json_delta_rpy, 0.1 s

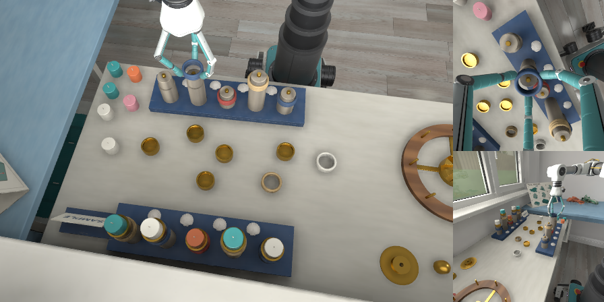R 359 -290 156, 0 0 -100, -51 86 0, 46, tips 0 -29 199, 25 15 199, -25 15 199. Base. Camera 812 -128 779, -38 -8 -92, -14 99 -3

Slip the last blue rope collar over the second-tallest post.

{"arm": {"position": {"x": 0.1, "y": 0.0, "z": -3.2}, "grip": 0.17}}
